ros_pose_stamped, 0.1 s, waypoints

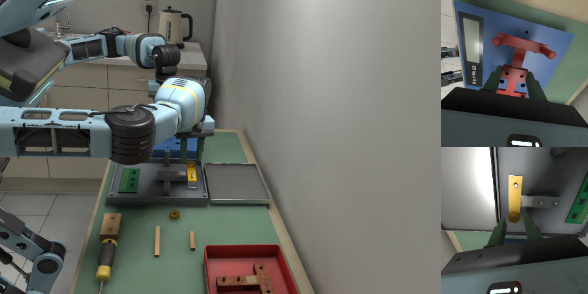R 559 32 886, 0 1 -100, -97 -26 0, 36. L 482 271 916, 1 0 -100, 100 -1 1, 50. Base. Camera 465 -927 1393, 16 89 -43, 99 -14 9
right_pose: {position: {x: 0.5595, y: 0.0321, z: 0.8861}, orientation: {x: -0.793, y: 0.609, z: 0.001, w: 0.003}}
right_gripper: {position: 0.0363}
left_pose: {position: {x: 0.4822, y: 0.2713, z: 0.9163}, orientation: {x: 0.712, y: 0.702, z: 0.002, w: 0.002}}
left_gripper: {position: 0.0497}
base: {forward: 0.0000, left: 0.0000, turn_left: 0.000}

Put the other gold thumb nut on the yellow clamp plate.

right_pose: {position: {x: 0.5459, y: -0.0166, z: 0.9082}, orientation: {x: -0.943, y: 0.334, z: 0.001, w: 0.003}}
left_pose: {position: {x: 0.4819, y: 0.2711, z: 0.9165}, orientation: {x: 0.711, y: 0.703, z: -0.001, w: 0.007}}
left_gripper: {position: 0.0397}
base: {forward: -0.0002, left: -0.0006, turn_left: 0.000}
